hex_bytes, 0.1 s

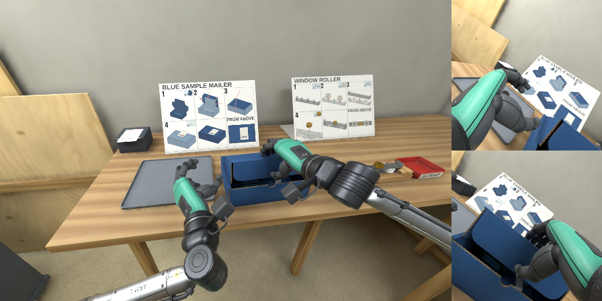R 121 300 398, -23 79 57, -31 -62 73, 47, tips 16 15 124, 21 78 126, 3 76 125, -13 76 122, -27 79 110. L -56 288 351, 33 17 93, 88 30 -37, 59, tips 15 -10 124, 24 -83 125, 6 -83 125, -10 -41 65, -22 -40 58. Base. Head 5 24. Camera 423, -1 54 84, 100 1 0

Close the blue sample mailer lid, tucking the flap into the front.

80B7CD827800800800A858068217F68017F27F78008008008007CF8028037DF8007F17C37EB80080080064E800800800800800800800800800800800800800800800800800800800800
